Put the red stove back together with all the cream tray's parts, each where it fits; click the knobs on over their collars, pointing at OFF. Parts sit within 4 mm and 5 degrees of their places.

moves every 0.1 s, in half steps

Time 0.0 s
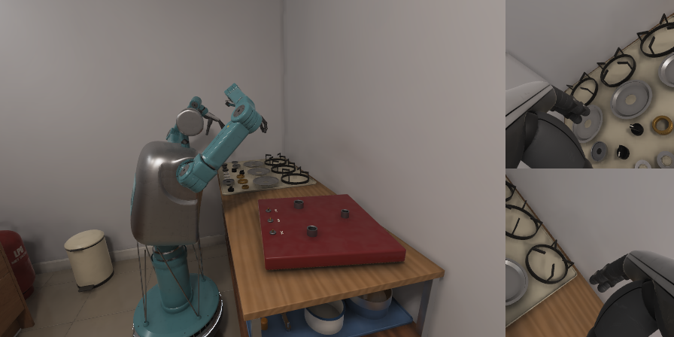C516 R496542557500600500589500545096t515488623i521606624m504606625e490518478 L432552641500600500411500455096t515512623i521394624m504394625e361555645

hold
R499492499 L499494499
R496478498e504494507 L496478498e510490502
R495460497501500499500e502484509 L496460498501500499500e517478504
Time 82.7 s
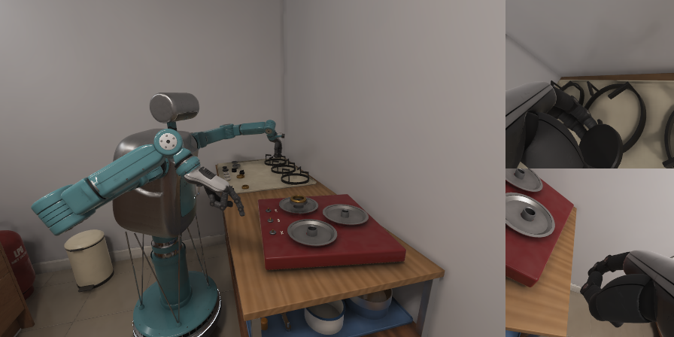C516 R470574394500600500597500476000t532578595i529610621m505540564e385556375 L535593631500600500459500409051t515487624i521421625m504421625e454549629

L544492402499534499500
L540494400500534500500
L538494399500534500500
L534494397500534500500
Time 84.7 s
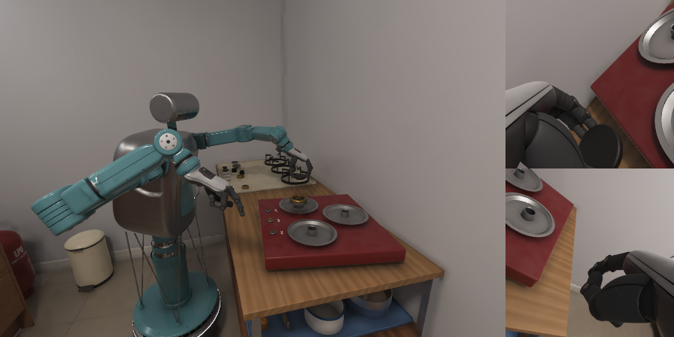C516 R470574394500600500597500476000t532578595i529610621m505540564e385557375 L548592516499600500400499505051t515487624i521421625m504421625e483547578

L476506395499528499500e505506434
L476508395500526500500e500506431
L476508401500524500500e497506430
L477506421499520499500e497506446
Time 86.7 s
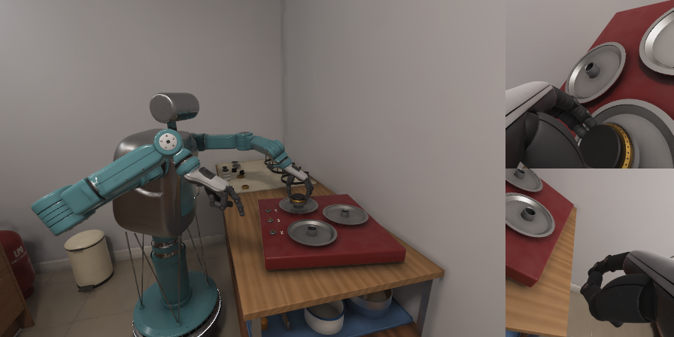C516 R470574394500600500597500476000t532578595i529610621m505540564e385557375 L541603486500600500405500530054t515489624i521420626m504420625e483554558

Lt500502500i500498500m500498500
L499496501t500502500i500498500m500498500
L495476512500498500500t500505500i500494500m500494500
L490458528500494500500t500504500m500494500
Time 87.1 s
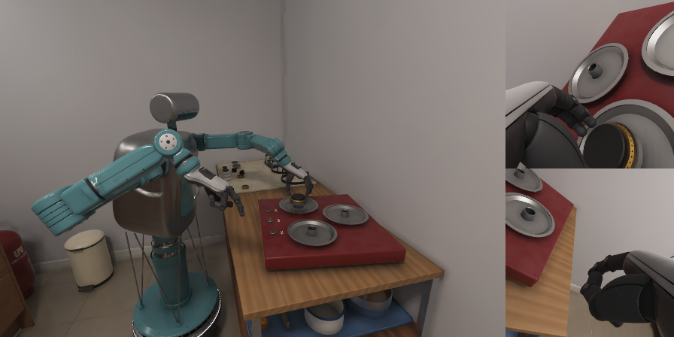C516 R470574394500600500597500476000t532578595i529610621m505540564e385557375 L541600487500600500404500529062t515493624i522415626m504416625e483553559

L478460560500484500500e504468558
L468472587501476501500
L463482603501472501500
L462490604500470503500
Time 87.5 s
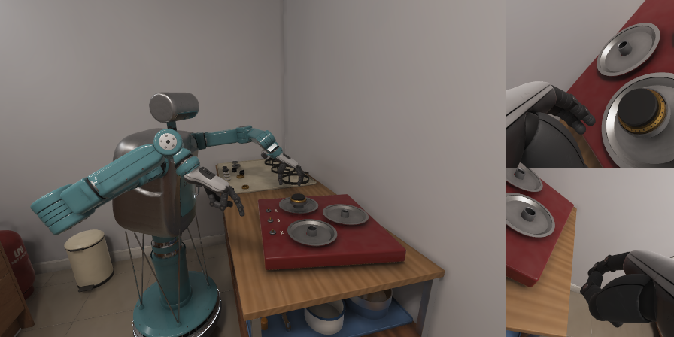C516 R470574394500600500597500476000t532578595i529610621m505540564e385556375 L534594506501600500401501512066t515494624i522413626m504413625e483548575

L462494604500470503500e487490587
L460496605501470501500e481488584
L462496607501470501500e477492582
L463498606501470501500e473496578
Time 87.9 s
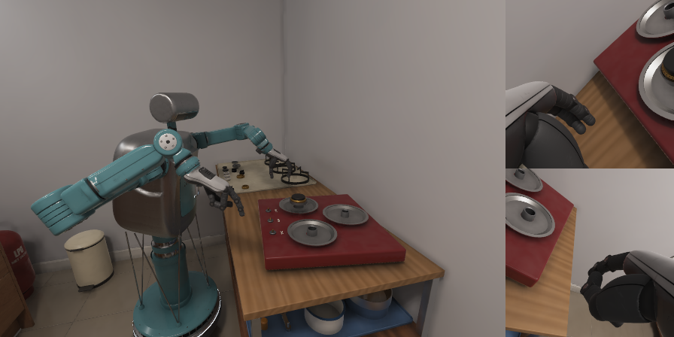C516 R470574394500600500597500476000t532578595i529610621m505540564e385557375 L525593528501600499401501490066t515494624i522413626m504413625e479546594

L463500606501470501500e467498578
L460500605501470501500e462500577
L460502605501470501500e459504571
L463502606503470503500e455504570
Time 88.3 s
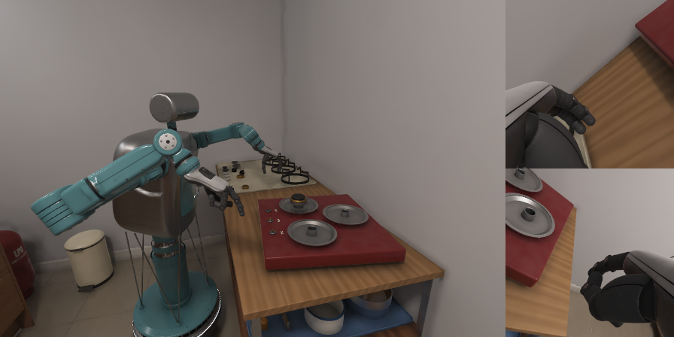C516 R470574394500600500597500476000t532578595i529610621m505540564e385557375 L516593550501600500405501468066t515494624i522413626m504413625e471546611

L463502606501470504500e448504571
L460504605500470503500e441504569
L460504605501470501500
L463504606501470501500
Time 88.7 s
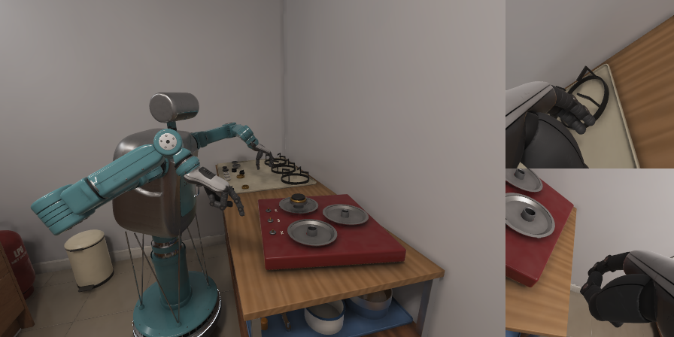C516 R470574394500600500597500476000t532578595i529610621m505540564e385556375 L508593573500600499415500448066t515494624i522413626m504413625e458548626

L463506606501472501500
L462506604501472501500
L462506604501470501500
L462506604500470500500
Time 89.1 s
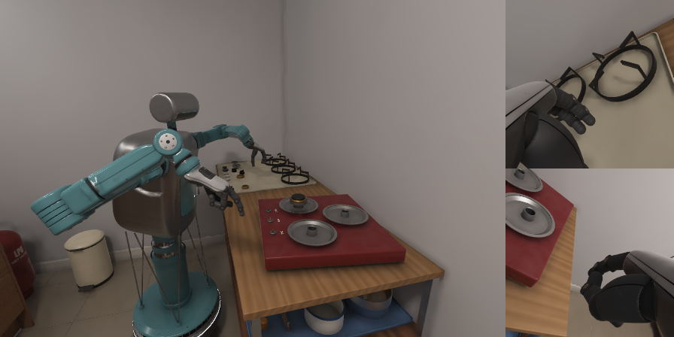C516 R470574394500600500597500476000t532578595i529610621m505540564e385556375 L499595596500600499428499431066t515494624i522413626m504413625e441551637

L462506604501470499500
L462508604503472500500
L463508603501472501500
L463508603501470501500
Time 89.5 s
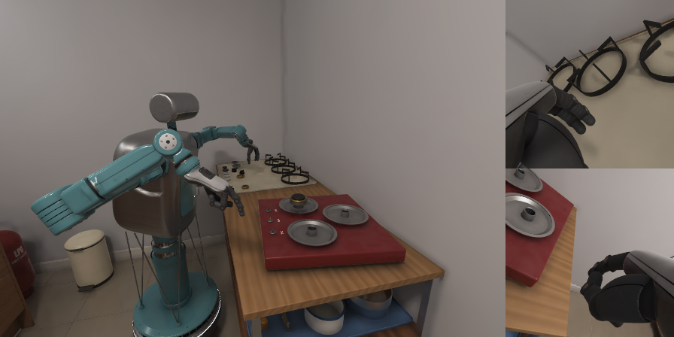C516 R470574394500600500597500476000t532578595i529610621m505540564e385556375 L491596618500600500444500417066t515494624i522413626m504413625e423553644

L462510604501470501500
L462510604500472500500e430512509
L462510604500472500500e436516504
L463512603501470499500
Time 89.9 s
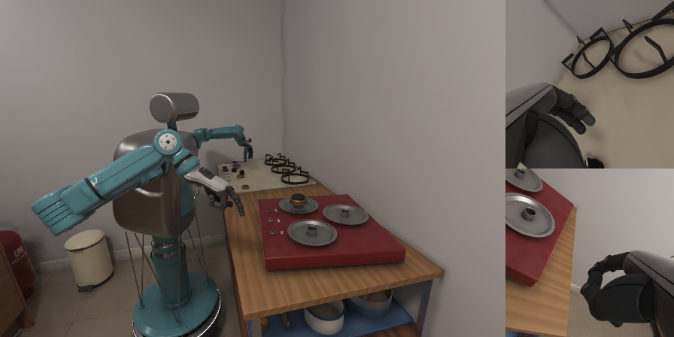C516 R470574394500600500597500476000t532578595i529610621m505540564e385557375 L482599640500600499464499407066t515494624i522413626m504413625e407556645

L463512603501470499500
L460512603501472501500
L460512603501472501500
L462514604503470500500e470508497
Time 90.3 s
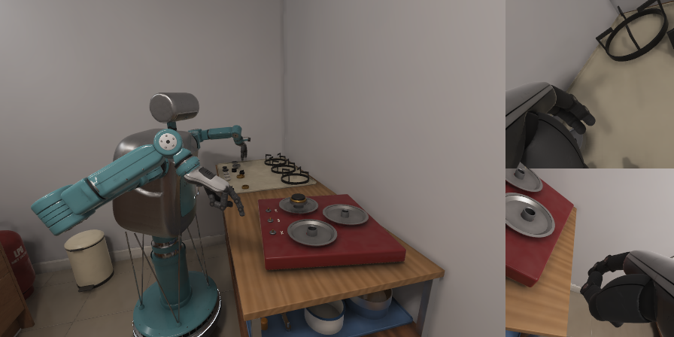C516 R470574394500600500597500476000t532578595i529610621m505540564e385557375 L474601663499600499485499401066t515494624i522413626m504413625e397557644

L463516603501470499500
L463518603500472500500
L463518603501472501500
L462518601503472500500
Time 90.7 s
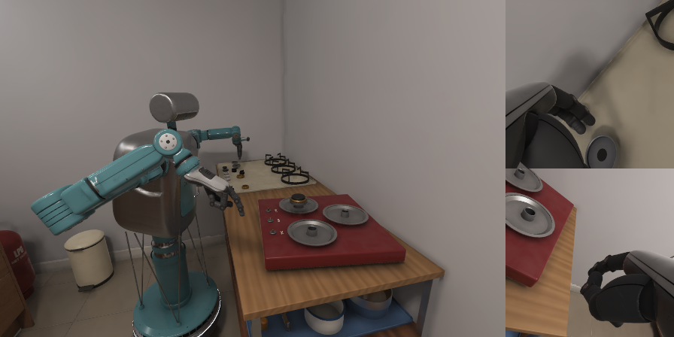C516 R470574394500600500597500476000t532578595i529610621m505540564e385556375 L465605685499600499506499400066t515494624i522413626m504413625e395557644

L463520600501472499500
L465522601501472499500e525504504
L466526600503472500500e534508505
L468526593503474500500
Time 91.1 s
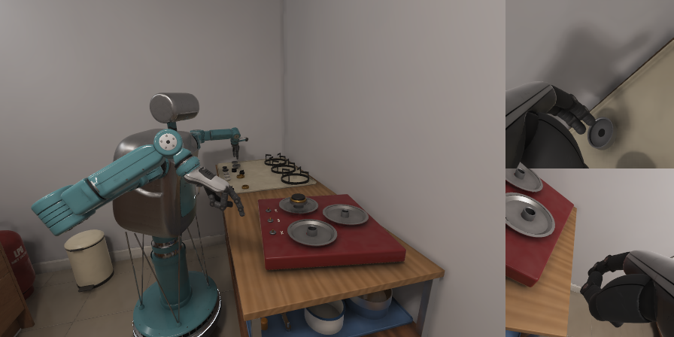C516 R470574394500600500597500476000t532578595i529610621m505540564e385557375 L457610706499600499527499404066t515494624i522413626m504413625e400558644

L473522575503478500500
L481516554503484500500
L494508529
L498504510
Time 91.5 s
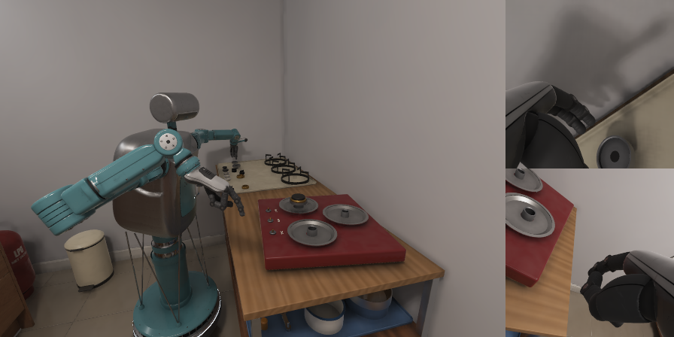C516 R470574394500600500597500476000t532578595i529610621m505540564e385557375 L453613716499600500536500407066t515494624i522413626m504413625e407557645

hold
hold
hold
hold
L499516501500498500500t500498500
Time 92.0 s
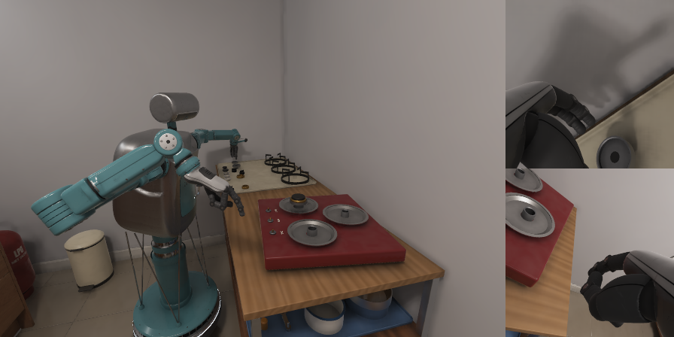C516 R470574394500600500597500476000t532578595i529610621m505540564e385557375 L453613716499600500536500407066t515494624i522413626m504413625e407557645

L497532503499498499500t501494500i499503500m500502500
L499536501t500497500i500502500
L497532500t500497500i500502500
L499528499t500491500i500506500m500504500
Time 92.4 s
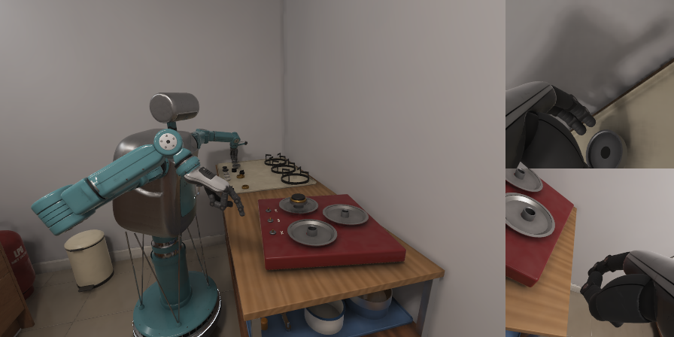C516 R470574394500600500597500476000t532578595i529610621m505540564e385557375 L453620717500600499537499407060t515490624i521415626m504415625e408557645

L500524500t500501500i500501500m500501500
Lt500502500
L500504500
hold
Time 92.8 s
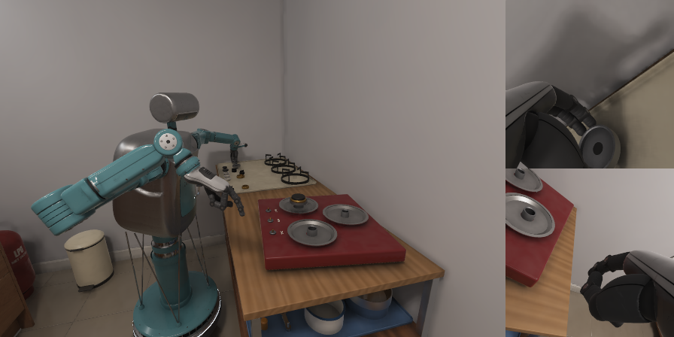C516 R470574394500600500597500476000t532578595i529610621m505540564e385557375 L453623716500600500537499407058t515490624i521416626m504416625e409557645

hold
Lt500497500i500503500m500503500
Lt500495500i500505500m500505500
Lm500505500
Lt500496500i500505500m500505500
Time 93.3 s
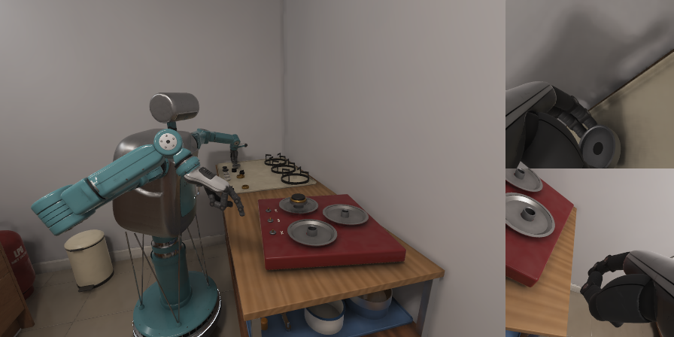C516 R470574394500600500597500476000t532578595i529610621m505540564e385557375 L453623717500600500537500407050t515486624i521421626m504421625e409557645

Lt500496500i500505500m500505500
Lt500501500i500500499m500505500
Lt500500499i500501500m500501500
Lt501493499i500504499m500501499
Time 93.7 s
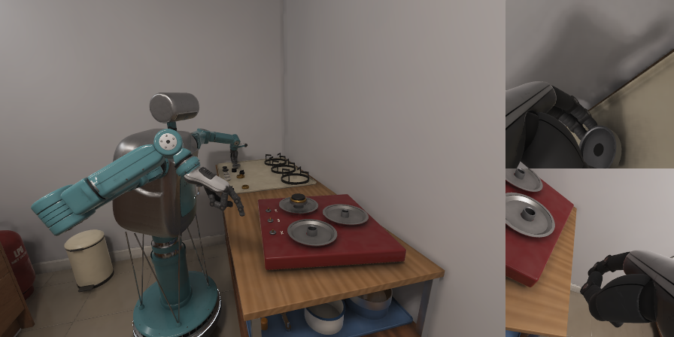C516 R470574394500600500597500476000t532578595i529610621m505540564e385557375 L453623717500600500537500407048t515486624i521422625m504424626e409557645

Lt501486498i500509499m500503499
Lt501483498i499511499m500505499
L500494500i499510499
L504470496t501484498i499511499m501506499
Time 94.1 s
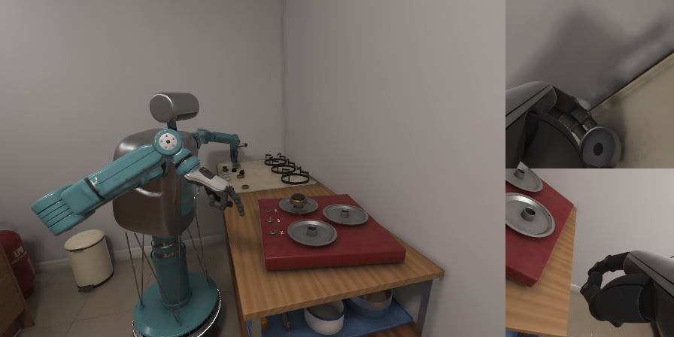C516 R470574394500600500597500476000t532578595i529610621m505540564e385557375 L453622716500600500537500407045t515484624i521423625m504424625e409557645

L509446486500504500500
L528434462500512500500
L542434439500520500500
L554444425500524500500
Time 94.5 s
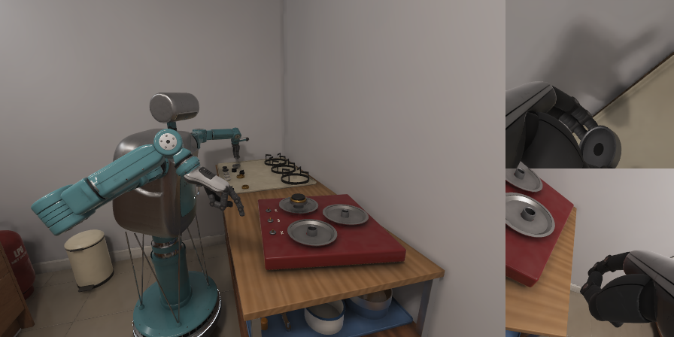C516 R470574394500600500597500476000t532578595i529610621m505540564e385557375 L460609707500600500527500404045t515484624i521423626m504424625e403557645

L558456418500528500500
L561464413500528500500e494504500
L562470410499528501500e506506500
L564474410499530501500
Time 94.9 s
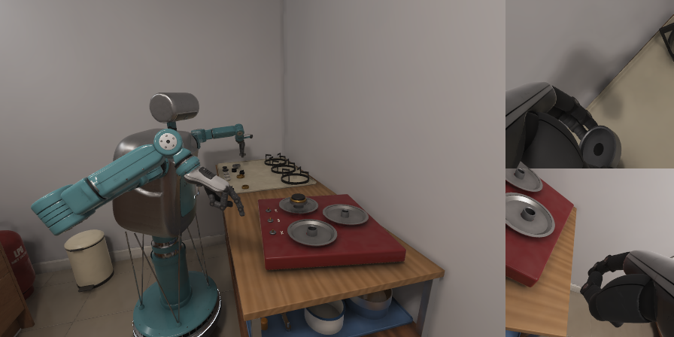C516 R470574394500600500597500476000t532578595i529610621m505540564e385556375 L473601689500600501506501400045t515484624i521423626m504424625e402557645

L566478409499530501500
L563480409497530500500
L563482409497530500500
L564484410500530500500
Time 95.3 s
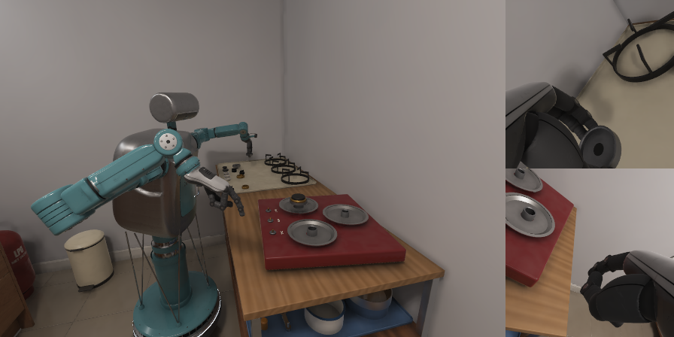C516 R470574394500600500597500476000t532578595i529610621m505540564e385556375 L487597669500600500483500401045t515484624i521423626m504424625e408556645

L564484410500530500500
L563486409497530500500
L563486409497530500500
L564488410500530500500
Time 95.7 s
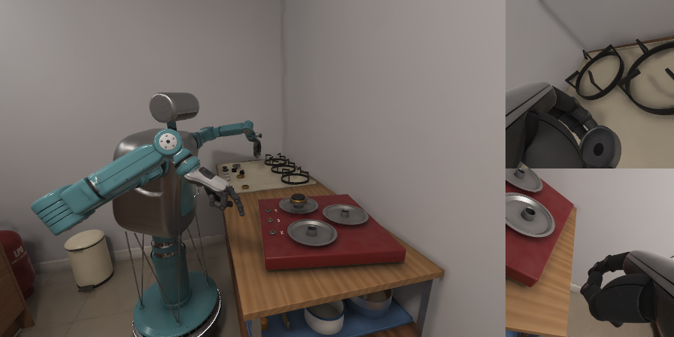C516 R470574394500600500597500476000t532578595i529610621m505540564e385556375 L501593650500600500462500408045t515484624i521423626m504424625e418554644

L564490410500530500500
L563490409500530500500
L563490409499530499500
L563492409499530499500e564486478
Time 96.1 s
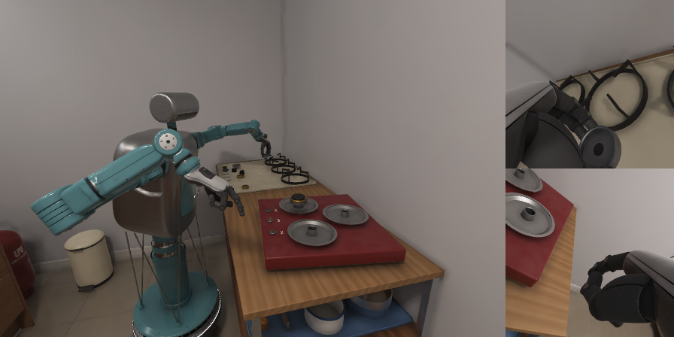C516 R470574394500600500597500476000t532578595i529610621m505540564e385556375 L515592630500600500442500418045t515484624i521423626m504424625e432552641

L564494410500530500500
L564492410500530500500
L563496409500530500500
L563496409499530499500
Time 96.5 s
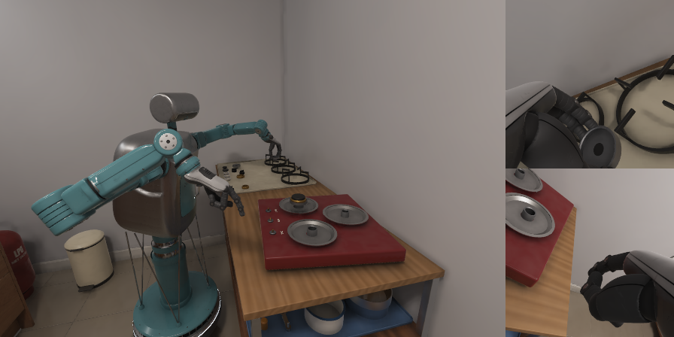C516 R470574394500600500597500476000t532578595i529610621m505540564e385557375 L529590611500600500425500433045t515484624i521423626m504424625e446550634

L566496409499530499500
L564498410499530499500e559488452
L563500409500530500500
L563500409500530500500
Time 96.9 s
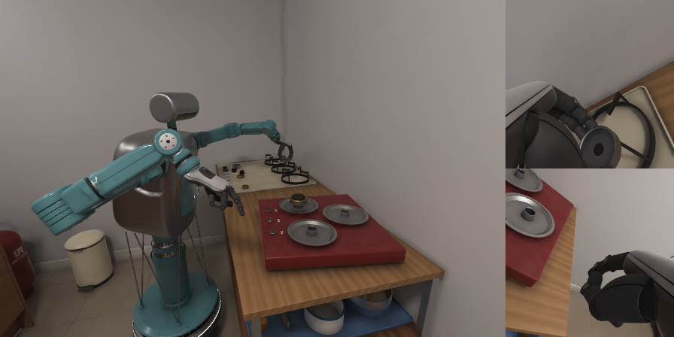C516 R470574394500600500597500476000t532578595i529610621m505540564e385556375 L543590591499600500412500452045t515484624i521423626m504424625e460548624

L563502409499530499500
L564502410500530497500
L564504410500530497500
L563508411499530499500
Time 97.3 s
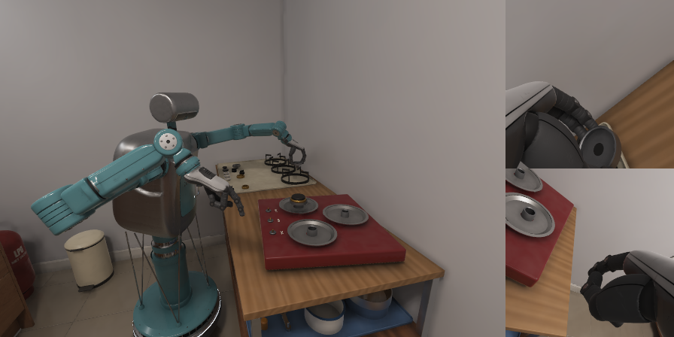C516 R470574394500600500597500476000t532578595i529610621m505540564e385556375 L557591572500600500404500473045t515484624i521423626m504424625e472548609

L560508414499528499500e540500421
L549508432500524497500
L535504452500516497500
L518504476500508500500
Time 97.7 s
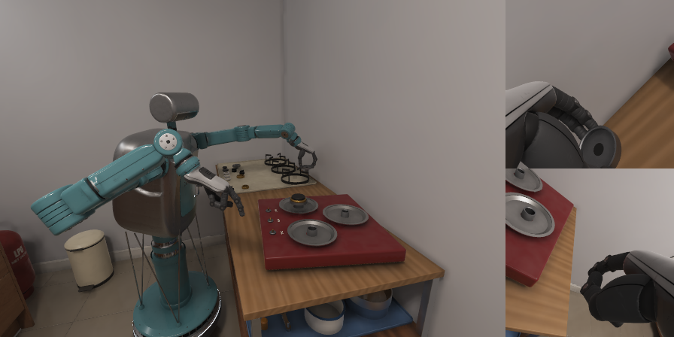C516 R470574394500600500597500476000t532578595i529610621m505540564e385556375 L566593558500600500401500487045t515484624i521423626m504424625e479549595

hold
hold
L500500503500500497500
hold
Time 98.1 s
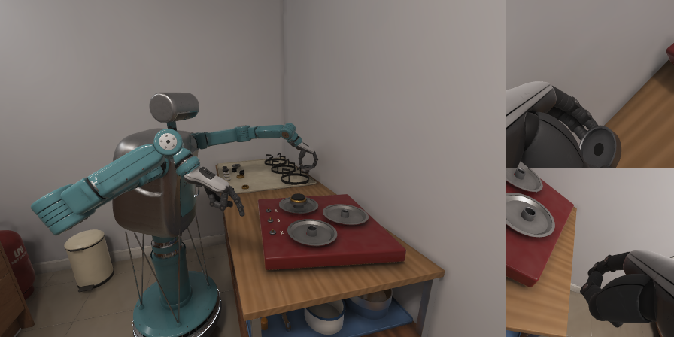C516 R470574394500600500597500476000t532578595i529610621m505540564e385556375 L567593558501600500401501488045t515484624i521423626m504424625e480549593

hold
B500499499
B503493495
B508482486
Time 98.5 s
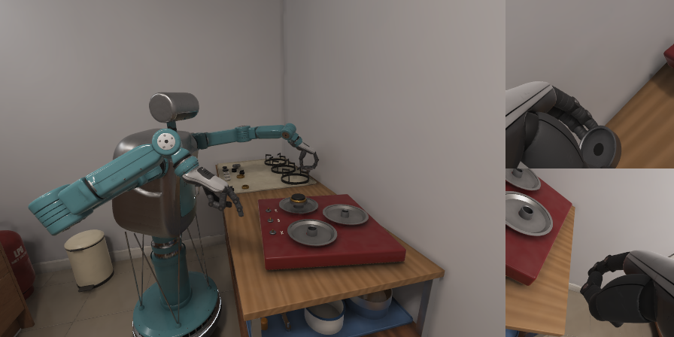C516 R469573391500600500597499475000t532578595i529610621m505540564e384556374 L568593555501600500401501489045t515484624i521423626m504424625e480549592

B513468476
B517457468
B519450463
B520446460
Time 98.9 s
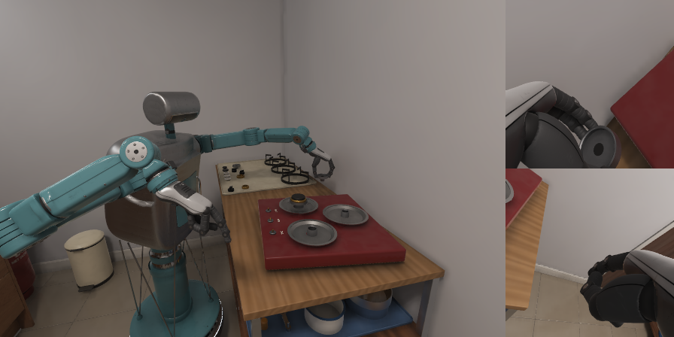C516 R462574362500600500594500465000t532578595i529610621m505540564e377556356 L577593514501600500400501500045t515484624i521423626m504424625e493549564

B521445459
L499498499 B520449461
B517456466
B513465474
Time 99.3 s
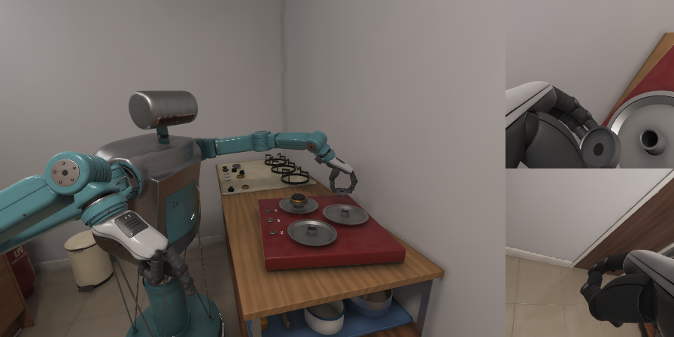C516 R451574330500600500589500455000t532578595i529610621m505540564e365556333 L582593468501600500401501511045t515484624i521423626m504424625e505549526

B509477483
B504490492
L501500504499500501500
L500500506
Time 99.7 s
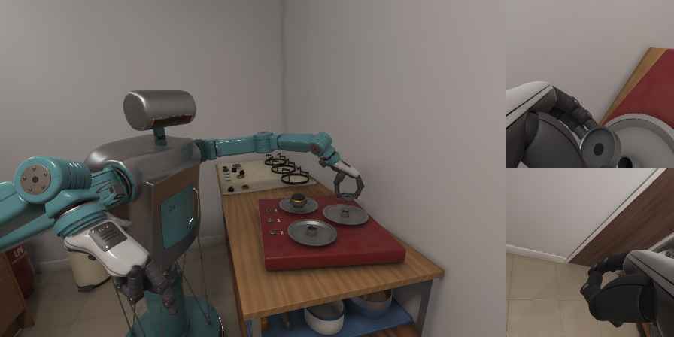C516 R448574325500600500588500453000t532578595i529610621m505540564e361556327 L583593460500600500401500513045t515484624i521423626m504424625e507549515

hold
hold
hold
hold
hold
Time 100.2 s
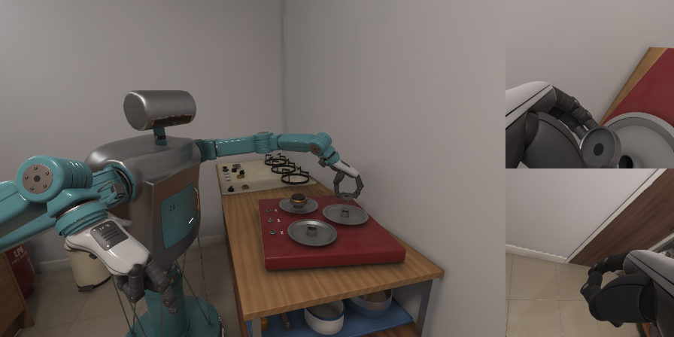C516 R448574325500600500588500453000t532578595i529610621m505540564e361556327 L583593460500600500401500513045t515484624i521423626m504424625e507549515

L500526500
L499552501
L500558503
L500546503t500484498i500511498m500505499
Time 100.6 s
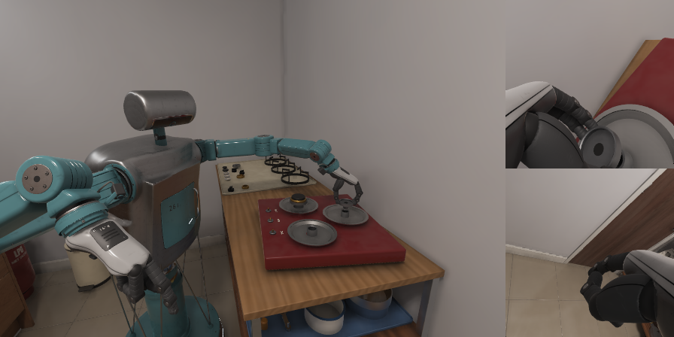C516 R448574325500600500588500453000t532578595i529610621m505540564e361556327 L583601460500600500401500513045t515484624i521423626m504424625e507553516

L499536501
L499528499
L500516500
hold
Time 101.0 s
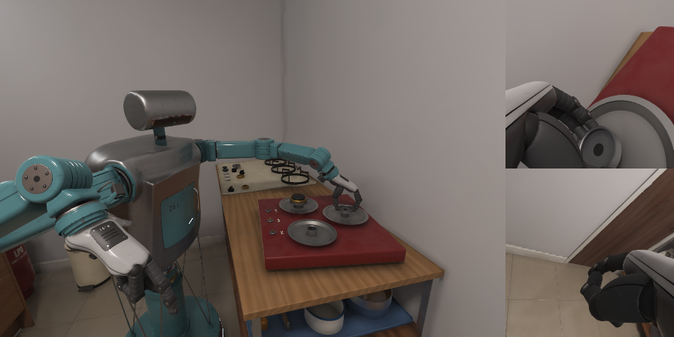C516 R448574325500600500588500453000t532578595i529610621m505540564e361556327 L582607460500600500401500513045t514484625i522424626m504424625e507556516

L500500500
hold
Lt501488498i499508498m500504499
L500502500t500496500i500503500m500501500
L500504500t500501500i500499500m500499500
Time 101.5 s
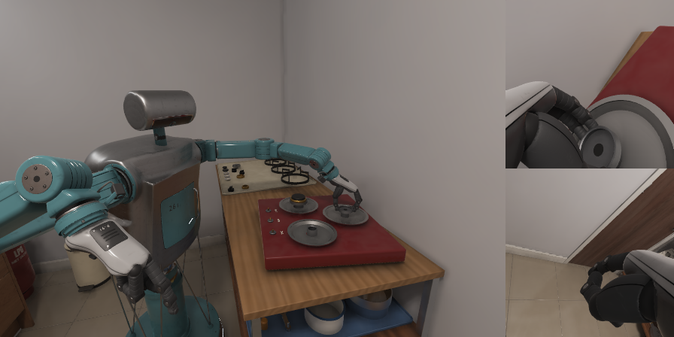C516 R448574325500600500588500453000t532578595i529610621m505540564e361556327 L582607460500600500401500513046t514485625i522424625m504424625e507557516

Lt500501500i500499500m500498500
Lt500501500i500498500m500498500
Lt500502500i500498500m500497500
L499496501t500505500i500494500m500494500
L494472505500498500500t501506500m500494500
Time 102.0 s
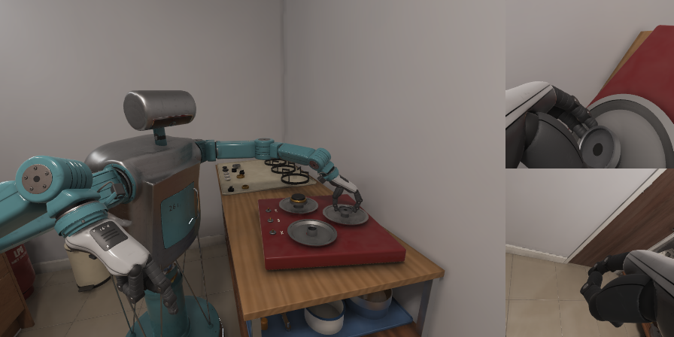C516 R448574325500600500588500453000t532578595i529610621m505540564e361556327 L582607460500600500401500513053t514488625i522420626m504420626e507557516

L488446516500494500500t501503500i499496500
L467442541500484500500e493464552
L445454568500474500500e484468581
L433470584500468500500e480476588
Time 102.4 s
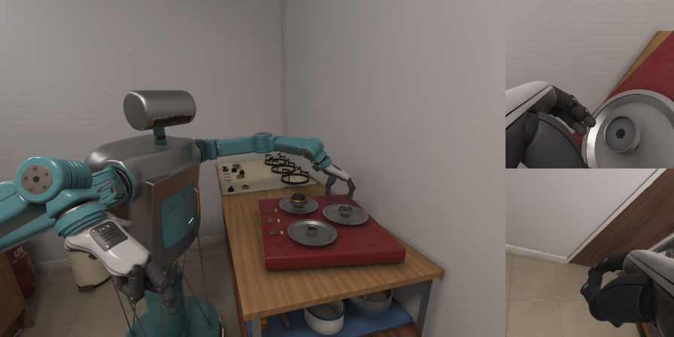C516 R448574325500600500588500453000t532578595i529610621m505540564e361556327 L575597468501600500400501502060t515491625i521416626m504416626e505550527

L430484590501466501500
L429494588500464503500
L429496588500464503500
L428500591501466501500
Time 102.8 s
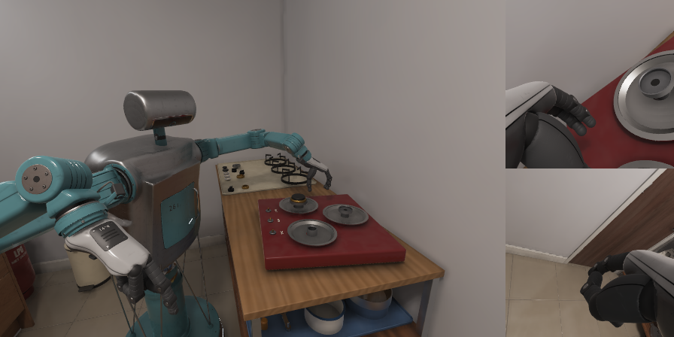C516 R448574325500600500588500453000t532578595i529610621m505540564e361556327 L560594487501600499403501476060t515491625i521416626m504416626e499549545

L430504590501466501500
L429506588500464503500
L429508588500464503500e453500561
L427510589501464501500
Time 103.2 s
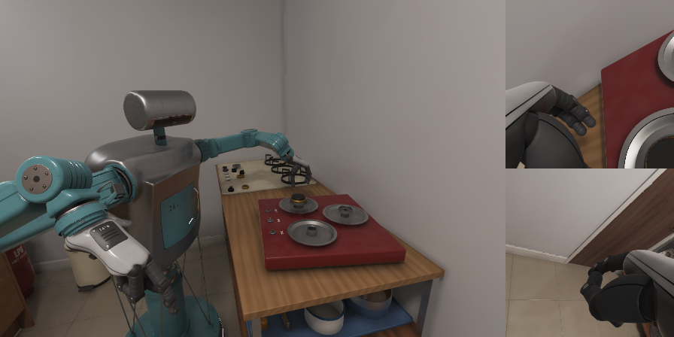C516 R448574325500600500588500453000t532578595i529610621m505540564e361556327 L545595506501600499412500452060t515491625i521416626m504416626e489550560

L427510589501464501500
L430514590500466503500
L430516590500466503500
L429516588501464501500
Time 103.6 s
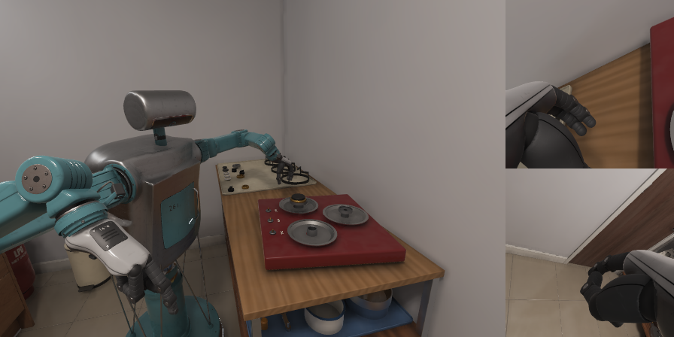C516 R448574325500600500588500453000t532578595i529610621m505540564e361556327 L529598524501600499427500432060t515491625i521416626m504416626e475553572

L429516588501464501500
L430518587501466501500
L430520587501466501500
L430522587500466503500
